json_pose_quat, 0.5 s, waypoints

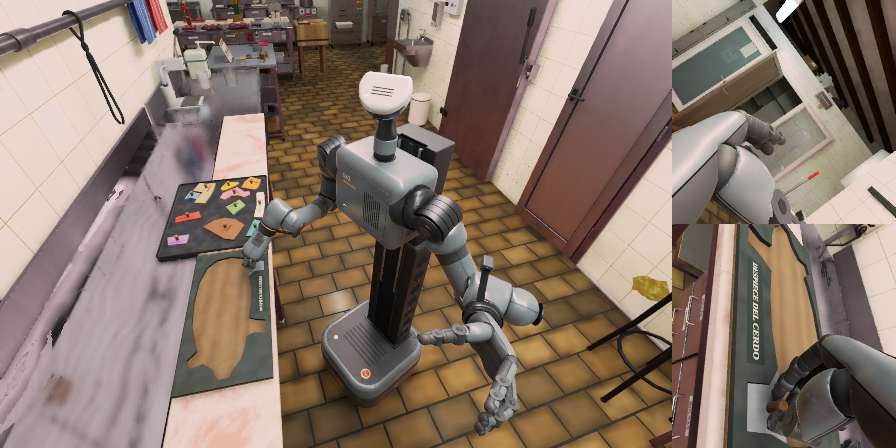R 426 -219 39, 12 -38 -92, 92 39 -4, 12, tips 16 33 124, 25 61 125, 6 60 125, -14 43 56. L 396 504 436, 97 -18 17, -16 -98 -12, 96, tips 17 13 122, 29 -106 123, 6 -107 125, -18 -107 121. Base. Camera 638 558 874, -45 -60 -66, -80 60 -1
{"right": {"position": [0.426, -0.219, 0.039], "rotation": [0.160, 0.537, 0.818, -0.129], "gripper": 0.012, "thumb": [0.016, 0.033, 0.124], "index": [0.025, 0.061, 0.125], "middle": [0.006, 0.060, 0.125], "ring": [-0.014, 0.043, 0.056]}, "left": {"position": [0.396, 0.504, 0.436], "rotation": [0.025, 0.636, -0.097, 0.766], "gripper": 0.096, "thumb": [0.017, 0.013, 0.122], "index": [0.029, -0.106, 0.123], "middle": [0.006, -0.107, 0.125], "ring": [-0.018, -0.107, 0.121]}, "base": [0.000, 0.000, 0.000]}

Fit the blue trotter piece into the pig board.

{"right": {"position": [0.426, -0.219, 0.041], "gripper": 0.022, "thumb": [0.016, 0.027, 0.123], "index": [0.025, 0.067, 0.125], "middle": [0.006, 0.066, 0.124], "ring": [-0.013, 0.041, 0.065]}}
